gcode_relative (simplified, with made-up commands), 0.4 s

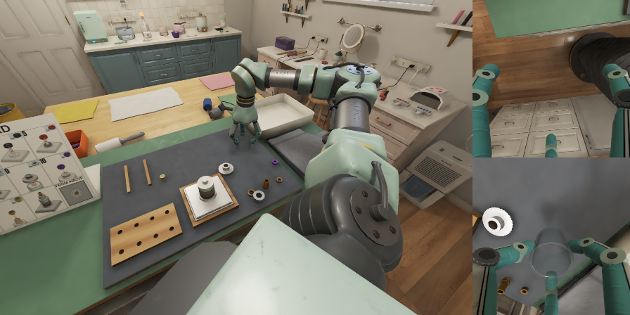R 400 -509 106, 0 1 -100, -24 -97 -1, 52, tips 0 -34 146, 30 17 146, -30 18 146. L 367 354 261, 0 0 -100, 0 -100 0, 142, tips 0 82 147, 71 -41 147, -71 -41 147. Base. Head -51 45. Camera 76 -64 552, 45 -55 -71, -77 -63 0

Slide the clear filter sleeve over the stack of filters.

T1 G91 G1 X-13.2 Y77.7 Z31.7 A-0.3 B0.0 C4.3 S37.3
T2 G91 G1 X0.0 Y0.3 Z-0.1
